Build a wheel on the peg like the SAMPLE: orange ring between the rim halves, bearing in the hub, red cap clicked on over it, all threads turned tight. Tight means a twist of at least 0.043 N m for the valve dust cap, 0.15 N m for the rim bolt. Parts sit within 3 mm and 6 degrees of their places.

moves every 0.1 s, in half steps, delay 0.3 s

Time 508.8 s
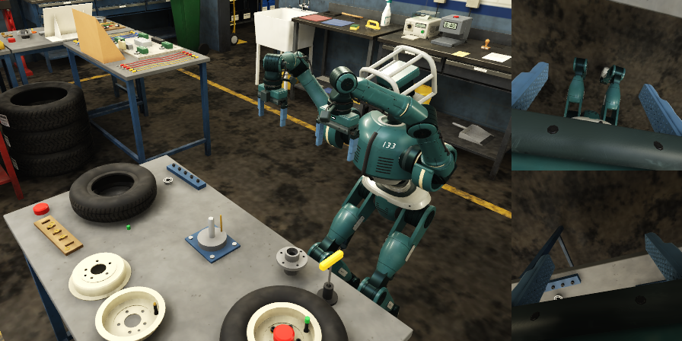C532 R518660603500600500565500424110e544627670 L560645515500600500435500576110e625626528

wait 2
R500502500e499494502 L500502500e507490494
Re495488505 Le514478490
Re494482508 Le519470487
Re492478510 Le518466483
Re492476510 Le518462483
Re492474510 Le518462483
Re492474508 Le516462483
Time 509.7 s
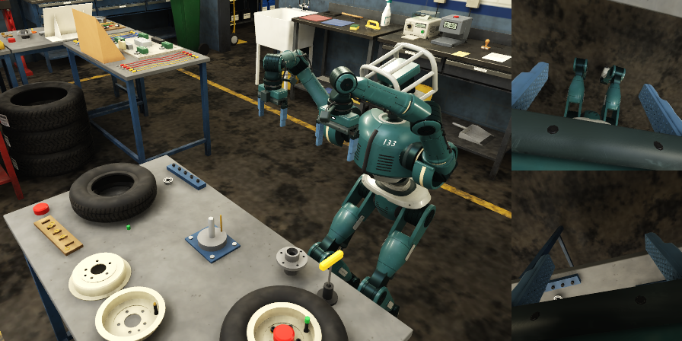C532 R518660603500600500565500424110e544625671 L560646515500600500435500576110e627622527

Re492474508 Le515462486
Re494476508 Le512466489
Re495478505 Le508472490
R500498500e495484503 L500498500e506478492
Re497488503 Le503486495
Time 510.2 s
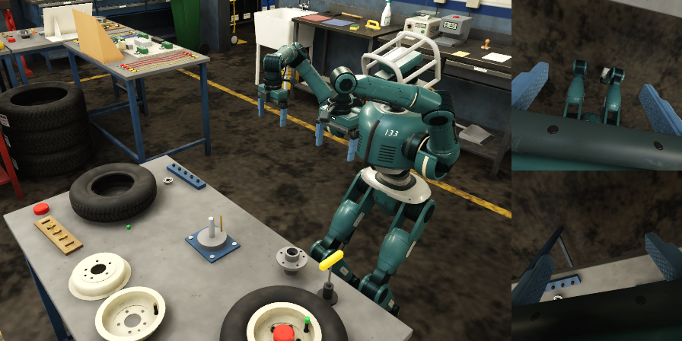C532 R518661603500600500565500424110e542618673 L560646515500600500435500576110e632612522

hold
hold
hold
hold
hold
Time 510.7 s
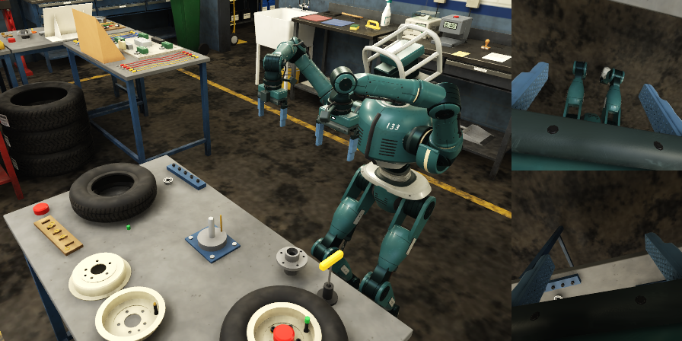C532 R518661603500600500565500424110e541614674 L560646515500600500435500576110e633607520

L504498493500498500500
L516498481500496500500
L529498468500494500500
L540500456499490498500
L552500445499488498500e544508462
L564504438499486498500e556514452
L577508430501484498500e566518450
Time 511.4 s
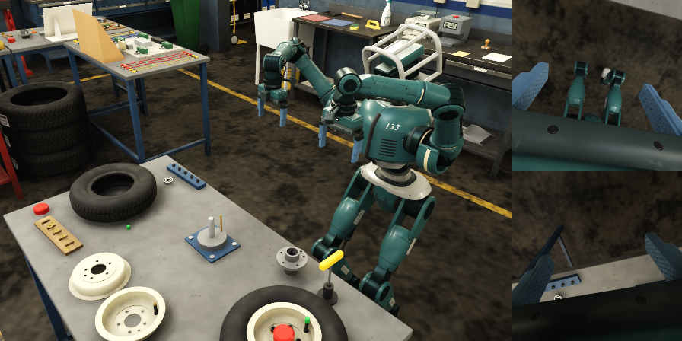C532 R518660603500600500565500424110e541614674 L563645512500600500433500574110e636607518

L585510428501482498500e572522452
L591516429499482498500e579530453
L598522431499480498500e585536453
L599528435499480498500e586544459
L598534441499480498500e586550463
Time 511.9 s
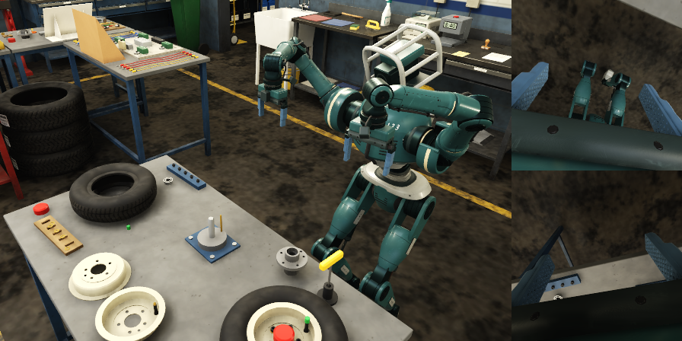C532 R518660603500600500565500424110e541614674 L581647494501600500423501564110e653611506

L596538448500482500500e583556468
L594540455500482500500e581558477
L586542465500482500500e574560483
L577542472500484500500e567558489
L569540478500486500500e558556493
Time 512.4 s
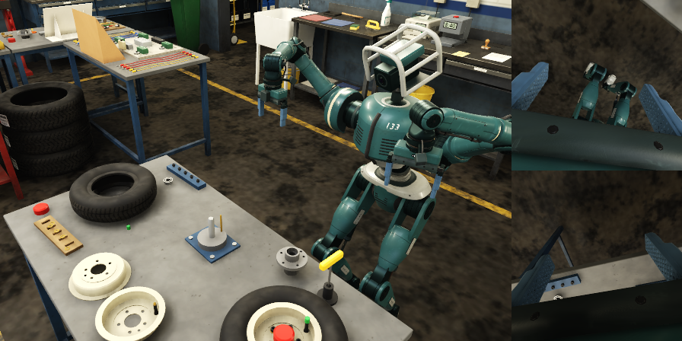C532 R518660603500600500565500424110e541614674 L608655477502600500413501549110e676623495

L558536485500488500500e549550498
L546532488498490501500e539542500
L535526493498492501500e531536500
L526518495500494500500
L514510498500496500500
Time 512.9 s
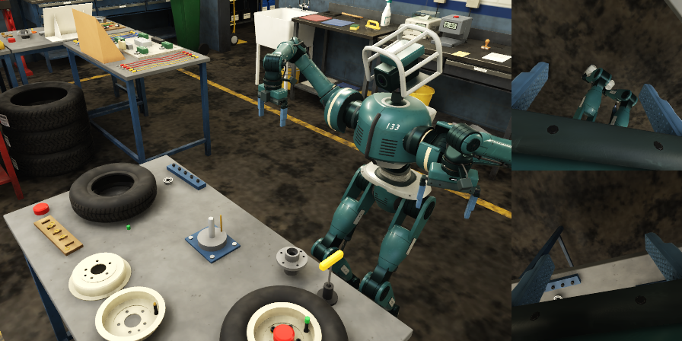C532 R518660603500600500565500424110e541614674 L628666470501600501407500536110e694639493

hold
L500500500
hold
hold
hold
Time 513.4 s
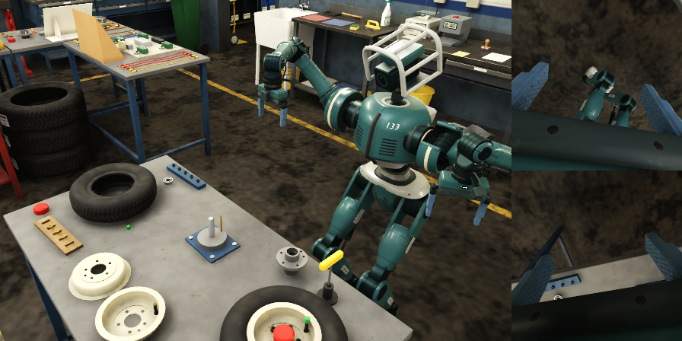C532 R518660603500600500565500424110e541614674 L634670469500600500405500531110e699645493

R500502500 L500502500
Re497492503 Le504494499
Re493482504 Le506488498
Re493478504 Le508484500
Re493476504 Le508482500
Re491474504 Le508480500
Re491472504 Le508478500
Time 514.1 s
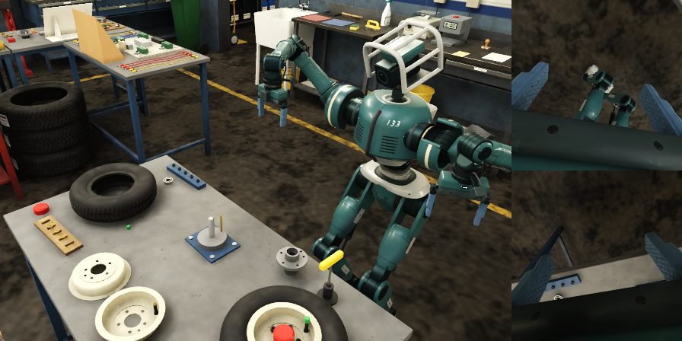C532 R518660603500600500565500424110e540612674 L634670469500600500405500531110e700644493

Re493472504 Le508480500
Re492474502 Le506480500
R502500499e492476502 Le506480500
Re494480502 L500498500e504482501
R500498500e496484501 Le504486501
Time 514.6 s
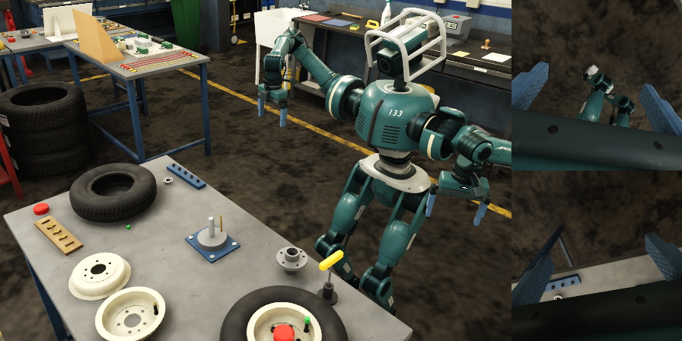C532 R518660603500600500565500424110e538605675 L634670469500600500405500531110e702638493

Re498490501
hold
hold
hold
hold
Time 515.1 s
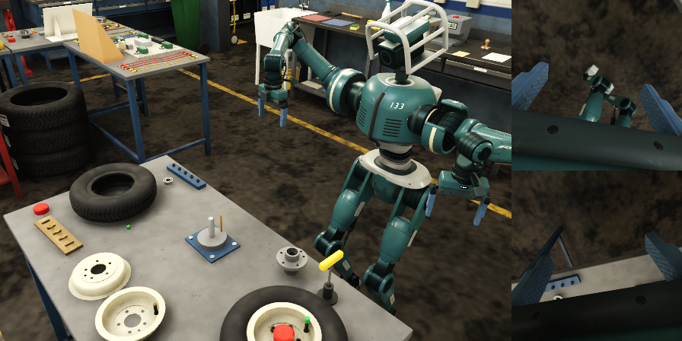C532 R518660603500600500565500424110e536600675 L634670469500600500405500531110e703634493

hold
R497498505498502501500
R492498510496506501500
R488498516494512502500
R484496519492516502500
R481496523490520503500
R476498529490524501500
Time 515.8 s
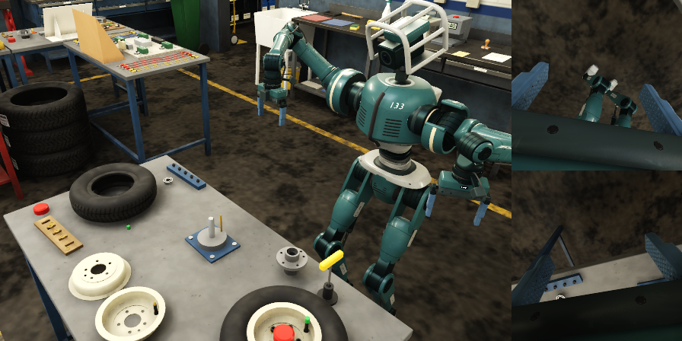C532 R517660604499600498562499422110e536600677 L634670469500600500405500531110e703634493

R475500531485528500500e512528545
R475504531484530500500
R477506531481530499500
R478510526481532497500
R481516522478534493500e508560546
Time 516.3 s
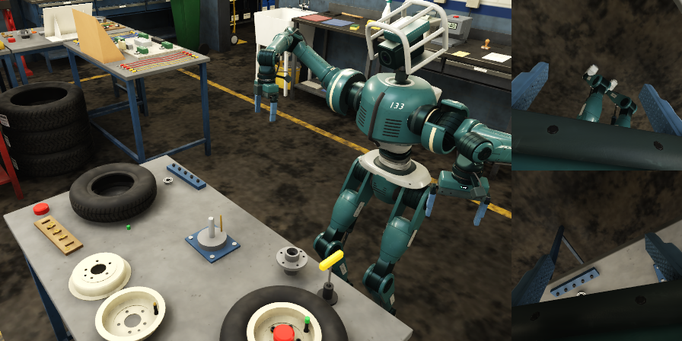C532 R511660612497599487543490410110e538607688 L634670469500600500405500531110e703634493

R485522512475532492500
R490524501473532491500
R495528487472528489500e493590520
R498528469473524484500e487586507
R503524454473522484500e482594494
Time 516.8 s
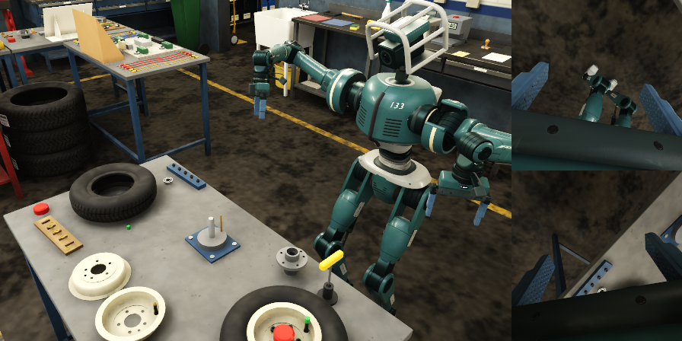C532 R505664617495594467514468406110e540624701 L635670469500600500405500531110e703634493

R507524440473518482500e471606475
R510518425473514482500e467596459
R515512405474510480500e460590440
R517512398481504476500e456576425
R519514398487500474500e456564410
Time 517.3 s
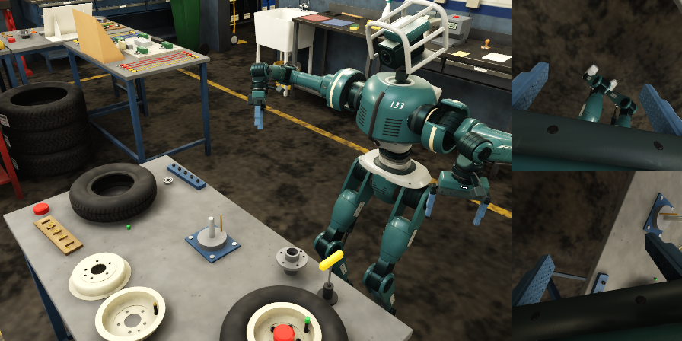C532 R506671606499583445488445417110e536649702 L634670469500600500405500531110e703634493

R524516395495498472500e455548400
R534516392503496470500e457528391
R547514393511492472500e460510386
R554512397519488477500e466492383
R560508406522488482500e472476383
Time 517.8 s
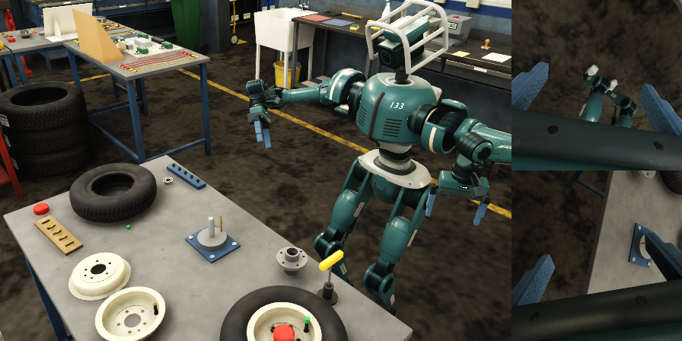C532 R512675578517574435472441425110e524669679 L634670469500600500405500531110e703634493

R563504416526490489500e480462392
R563504424530490496500e488452390
R559502431530492503500e496444396
R551502443531496508500e503440408
R542500454531498515500e510436413
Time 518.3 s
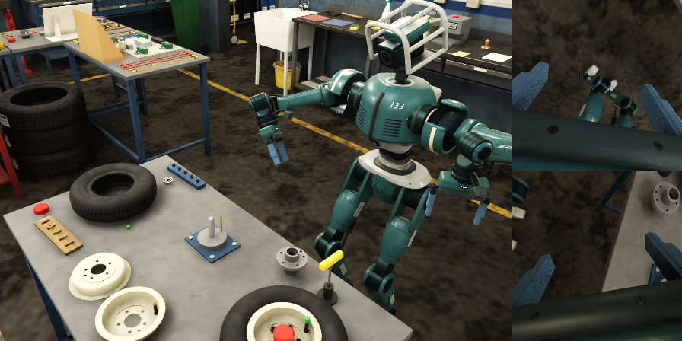C532 R527677552536581455471463411110e515666648 L634670469500600500405500531110e703634493

R534498462527500518500e515434424
R527496468524504521500e520436435 Le500500500
R518494475523506523500e524440440
R511492479520506522500e526448448
R506490482516506521500e526450456
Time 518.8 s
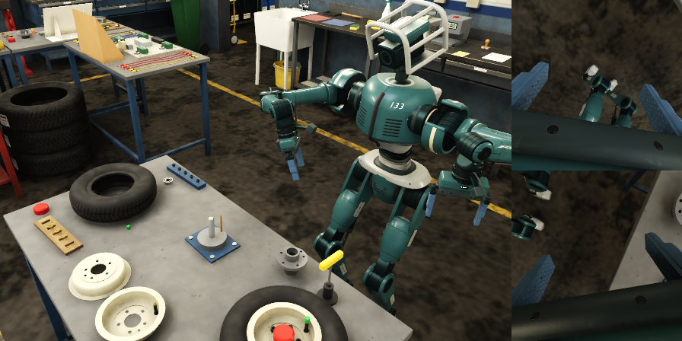C532 R539677538527594481476487404110e517649622 L634670469500600500405500531110e703634493

R503492487513506519500e524454467
R500492492511506518500e522464472
R498490494508506514500e518468481
R499492496505504511500
R499496496504502507500
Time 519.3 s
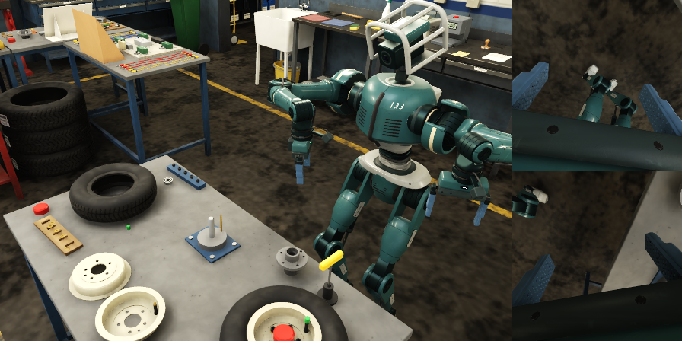C532 R542675533508600496472498404110e524635609 L634670469500600500405500531110e703634493

hold
hold
hold
hold
B501498502
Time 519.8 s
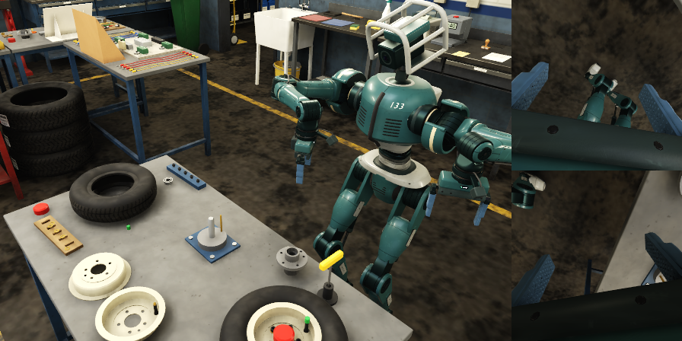C532 R541674532500600500469500405110e527630605 L634670469500600500405500531110e703634493

B503495506
B505492511
B506489515
B508486519
B510482523
B512479527
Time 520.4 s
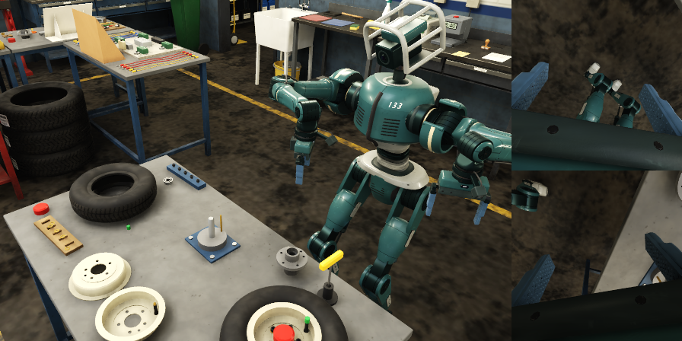C532 R541674531500600500472500404110e525630604 L635670470500600500404500529110e703634495

B514477530
B515475534
B517472537
B518470540
B519468542
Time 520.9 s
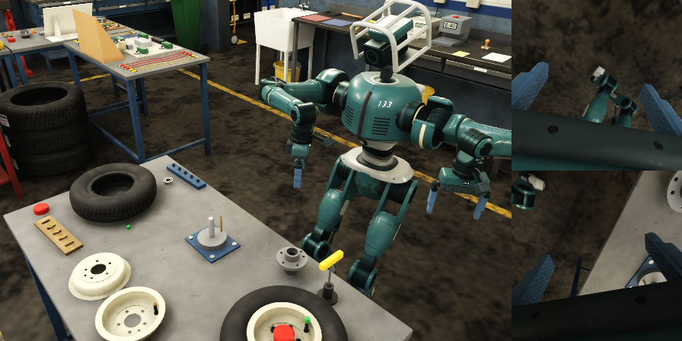C532 R537674526500600500481500402110e515630597 L637670474500600500402500519110e703634505

R500500500 B520466544
B521465546
B522464549
B523463550
B523462550
